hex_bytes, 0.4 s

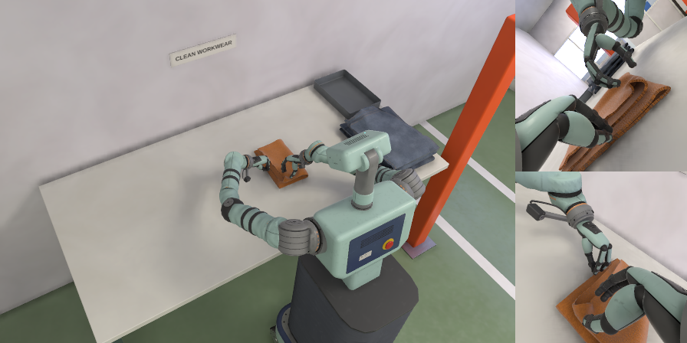R 172 1496 1318, -21 95 -22, -65 3 76, 32, tips 13 17 105, 18 62 105, 3 62 105. L 81 1527 1368, 35 91 21, -78 41 -48, 0, tips 12 -36 105, 18 -43 106, 4 -42 105. Base. Camera 1554, 2 75 66, 100 -3 0

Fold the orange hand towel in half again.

7EA7CA845729768813B1A80185F7F07FF7C77F18017DD7F18037F781C800800800FFF800800800800800800800800800800800800
